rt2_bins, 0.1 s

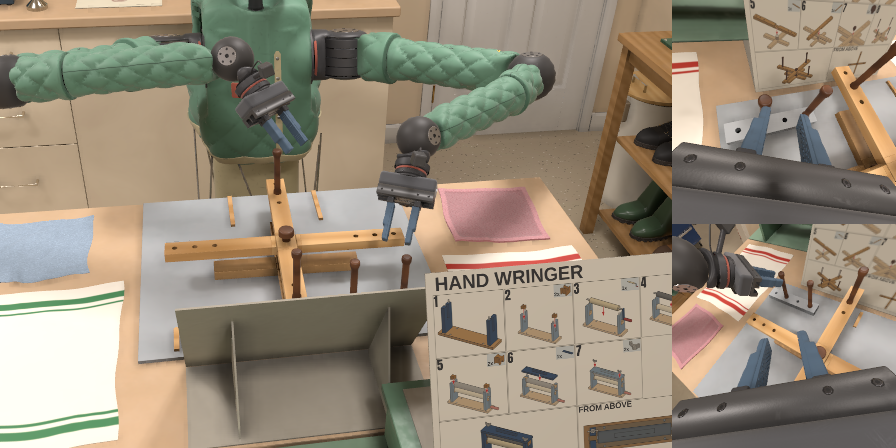R 759 25 274, 58 53 -62, 68 -74 0, 34. L 936 204 156, 71 -32 -62, -41 -91 1, 34. Base. Camera 2182 -134 1060, -81 14 -56, 15 99 3

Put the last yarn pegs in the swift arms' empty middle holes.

0 145 134 121 127 128 127 177 127 135 123 129 128 130 177 128 128 128
